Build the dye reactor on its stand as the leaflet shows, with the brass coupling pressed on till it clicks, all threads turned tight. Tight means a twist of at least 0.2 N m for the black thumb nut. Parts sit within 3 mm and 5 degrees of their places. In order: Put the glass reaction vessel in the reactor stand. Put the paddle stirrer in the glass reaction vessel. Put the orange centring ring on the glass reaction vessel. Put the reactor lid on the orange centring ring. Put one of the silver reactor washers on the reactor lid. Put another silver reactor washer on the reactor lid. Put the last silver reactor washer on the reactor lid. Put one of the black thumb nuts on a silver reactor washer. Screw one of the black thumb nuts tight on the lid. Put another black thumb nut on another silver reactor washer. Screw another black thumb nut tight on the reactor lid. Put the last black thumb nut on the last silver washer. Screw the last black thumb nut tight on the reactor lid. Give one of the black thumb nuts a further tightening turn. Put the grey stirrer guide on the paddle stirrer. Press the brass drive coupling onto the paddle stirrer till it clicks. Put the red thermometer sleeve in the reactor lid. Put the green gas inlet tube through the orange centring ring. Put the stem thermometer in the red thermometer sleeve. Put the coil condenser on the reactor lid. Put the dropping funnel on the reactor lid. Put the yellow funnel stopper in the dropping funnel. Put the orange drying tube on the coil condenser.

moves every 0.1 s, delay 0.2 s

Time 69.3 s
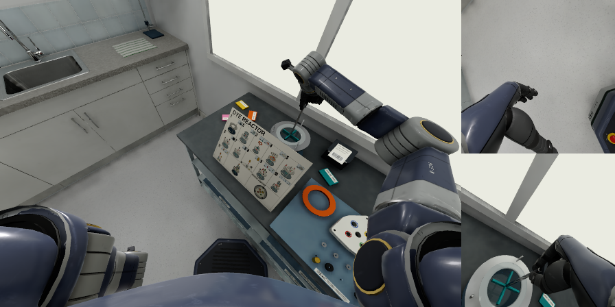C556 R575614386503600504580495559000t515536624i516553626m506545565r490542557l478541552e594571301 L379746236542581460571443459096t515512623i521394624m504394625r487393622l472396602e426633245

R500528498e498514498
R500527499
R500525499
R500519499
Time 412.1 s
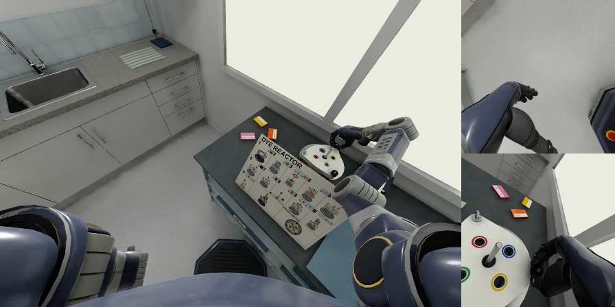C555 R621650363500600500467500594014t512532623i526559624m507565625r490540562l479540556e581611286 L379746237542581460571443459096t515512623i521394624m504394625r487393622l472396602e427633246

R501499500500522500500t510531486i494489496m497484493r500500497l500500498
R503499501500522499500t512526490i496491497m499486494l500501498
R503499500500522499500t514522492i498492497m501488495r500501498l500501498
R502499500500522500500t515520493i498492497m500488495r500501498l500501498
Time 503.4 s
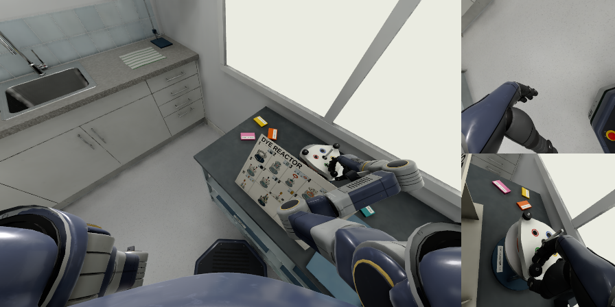C555 R605649326500600500490500599027t515526625i524568625m507568625r490541564l478540558e545626277 L379746237542581460571443459096t515512623i521394624m504394625r487393622l472396602e427633246

hold
Rr500499501l501499501
R501501500
hold
hold
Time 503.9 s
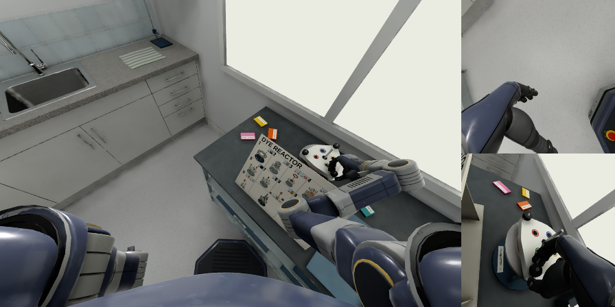C555 R605649326500600500490500600027t515526625i524568625m507568625r490540566l479539559e545626277 L379746237542581460571443459096t515512623i521394624m504394625r487393622l472396602e427633245

hold
Rt500506500i500496500m500495500
R500500499500501500500
Rt500506500i500496500m500495500
R500500499500503500500t500500499i500495500m499500500
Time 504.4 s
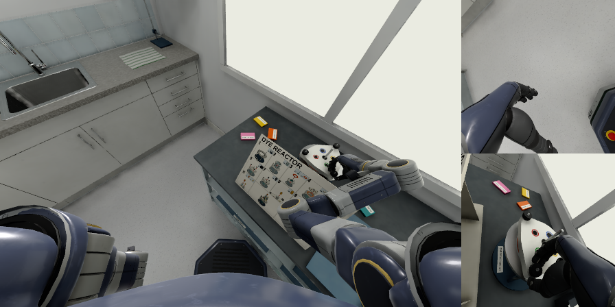C555 R605650326500600500491500600021t515529625i524565625m507565626r490540566l479539560e545626277 L379746237542581460571443459096t515512623i521394624m504394625r487393622l472396602e427633245

R500500499500510500500t502520493i498492497m499491496r500500499l500500499
R500500499500517500500t504538482i497484493m499482491r500500497l500500497
R500499498500521500500t505539481i497484493m499481491l501500497
R501499499500522500500t507538482r500500497
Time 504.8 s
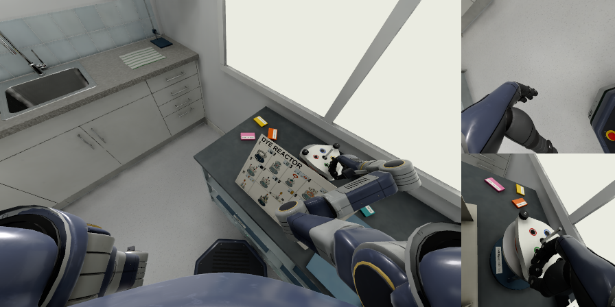C555 R605650326500600500505500600018t514531624i524563625m506564625r490540565l479539559e542627274 L379746237542581460571443459096t515512623i521394624m504394625r487393622l472396602e427633245

R502499499500521499500t508541478i497482493m499478489r500500497l501501497e486502489
R502499499500521499500t510545474i496480491m500476487
R502499499500522500500t512545474i496479491m500475487r500500497l500500498
R502499499500522500500t513543476i496480492m500476488r500500497l500500498
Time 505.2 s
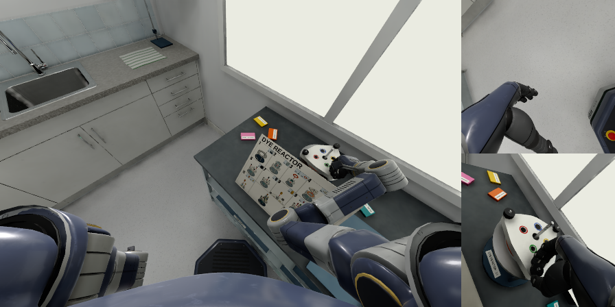C555 R605650326500600500536500593015t510533623i524562624m505564625r491540561l479540555e536629269 L379746237542581460571443459096t515512623i521394624m504394625r487393622l472396602e427633245

R502499499500522500500t514541478i497481493m498477489l500500498
R502499498500522500500t515538481i497485494m499480490r500501498l500501498e486497499
R502499498500522500500t516534484i498486494m503484492
R502499498500522500500t517530487i498487495m505488494r499501499l500501499
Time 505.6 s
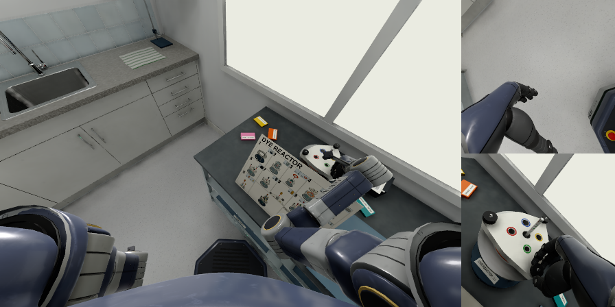C555 R605650326500600500564500577013t507533623i524562625m501561624r491540558l479540553e531629266 L379746237542581460571443459096t515512623i521394624m504394625r487393622l472396602e427633245

R499499500500521500500t516526489i497487495m501489495r499501499l500501499
R498499501500521500500t515524491i497485495m501492497
R497499502500521500500t514523491m500495498r500501499l500501499
R497499504500519500500t513523491r500501499
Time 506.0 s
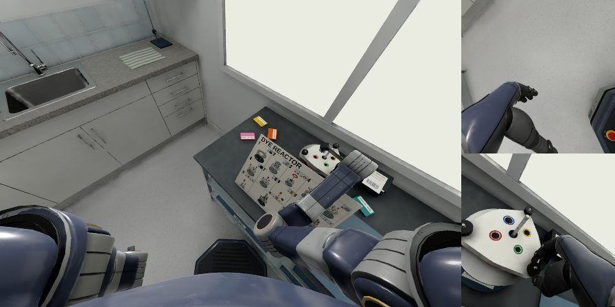C555 R606650326500600500585500552011t511534623i524564625m506556622r490541557l478541551e526627268 L379746237542581460571443459096t515512623i521394624m504394625r487393622l472396602e426633246

R497499504500512500500t514522491i497483494r500502499e490491512
Ri497484494m500499499e494494508
hold
Rt516521492m500500501
